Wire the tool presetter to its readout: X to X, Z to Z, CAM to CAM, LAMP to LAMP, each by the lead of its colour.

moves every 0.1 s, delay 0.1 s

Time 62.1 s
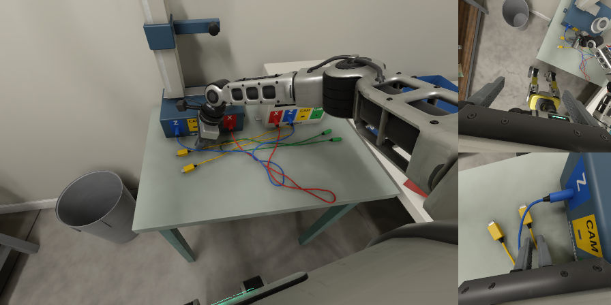C552 R471627352463593494483500599012e550549321 L428481290500600500595500531110e417460228 E482552

R498505499500500500520
R498502497
R497500495
R495499495
R492499497
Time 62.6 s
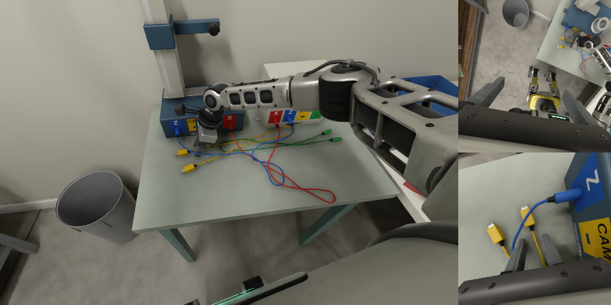C552 R470629350463593494483500599032e548550320 L428481290500600500595500531110e417460228 E482552

R489500498
R487500498
R487500497
R487500498
R487500498
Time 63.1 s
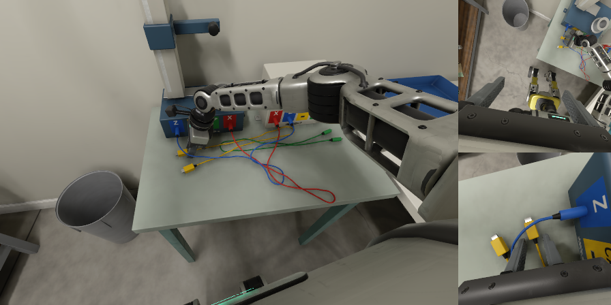C552 R464628349463593494483500599032e543551320 L428481290500600500595500531110e417460228 E482552

R488500498
R492501498
R497502499
hold
hold
R501501500500500500469
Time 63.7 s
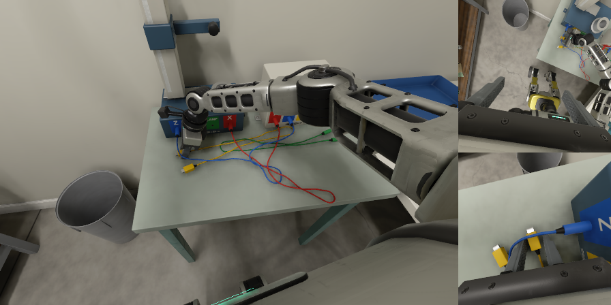C552 R460629348463593494483500599032e539552319 L428481290500600500595500531110e417460228 E482552

hold
hold
hold
hold
hold
R506500501
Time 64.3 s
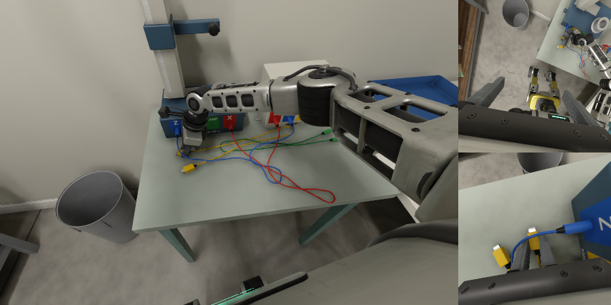C552 R460629348463593494483500599018e539552319 L428481290500600500595500531110e417460228 E482552

R514499503
R522496504
R527491504500501500500e525490506
R529479504500504500500e533480506
R529468504500507500500
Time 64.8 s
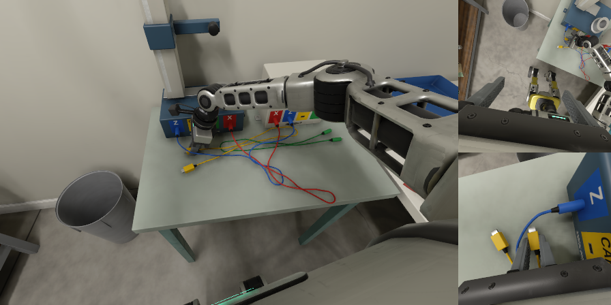C552 R469627349463593494484500599018e548549320 L428481290500600500595500531110e417460228 E482552

R532468504499512500500
R534474503499516500500
R535481503500518500500
R535485503500518500500
R534490503499517500500e530487492
